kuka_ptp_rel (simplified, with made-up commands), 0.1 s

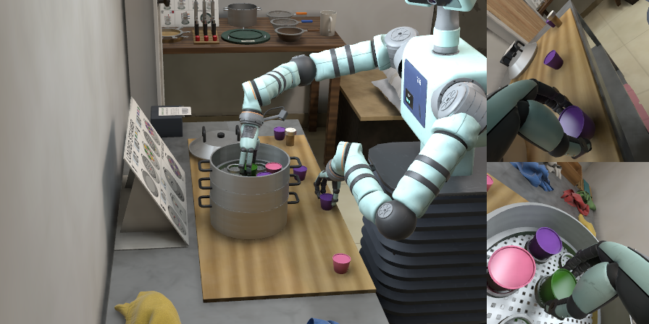R joints 74 28 -59 79 96 -69 11, 532 45 173, 0 0 -100, 37 93 0, 39, tips 12 12 105, 18 63 105, 3 63 105. L joints 40 35 -66 124 55 -75 41, 302 -9 43, 0 0 -100, -39 92 0, 42, tips 13 -11 105, 18 -66 105, 3 -66 105. Torso joints 283. Base. Camera 704 1670 999, -8 -89 -44, -100 9 1

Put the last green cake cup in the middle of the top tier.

R: GRIP(50.8)
R: SET_thumb({thumb_x 0.0, thumb_y -3.3, thumb_z 0.0})
R: SET_index({index_x 0.0, index_y 4.5, index_z 0.0})
R: SET_middle({middle_x 0.0, middle_y 4.1, middle_z 0.0})
L: GRIP(34.6)
L: SET_thumb({thumb_x 0.0, thumb_y -1.2, thumb_z 0.0})
L: SET_index({index_x 0.0, index_y 1.6, index_z 0.0})
L: SET_middle({middle_x 0.0, middle_y 1.6, middle_z 0.0})
